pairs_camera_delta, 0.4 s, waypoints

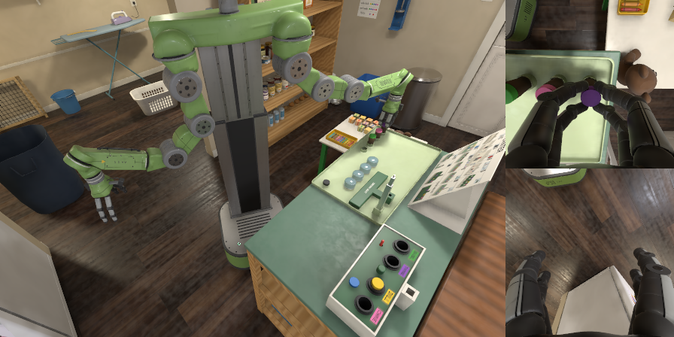R -564 148 991, 8 72 69, 13 68 -73, 126, tips 18 -74 147, 18 74 147, -18 74 147, -18 -74 147. L 724 -241 1314, 8 72 69, 73 -51 45, 7, tips 18 13 146, 18 -10 146, -18 -9 146, -18 12 146. Base. Camera 853, -8 -72 -69

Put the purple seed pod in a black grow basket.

R: position x=+0 y=+0 z=+0 middle middle_x=+0 middle_y=+0 middle_z=+0 ring ring_x=+0 ring_y=+0 ring_z=+0 | L: position x=-6 y=-16 z=-47 rotation rx=+0.0 ry=+0.3 rz=+0.4 grip=-7 thumb thumb_x=+0 thumb_y=-2 thumb_z=-1 index index_x=+0 index_y=+6 index_z=-2 middle middle_x=+0 middle_y=+6 middle_z=-2 ring ring_x=+0 ring_y=-5 ring_z=-2 | base forward=+0 left=+0 turn_left=+0.0
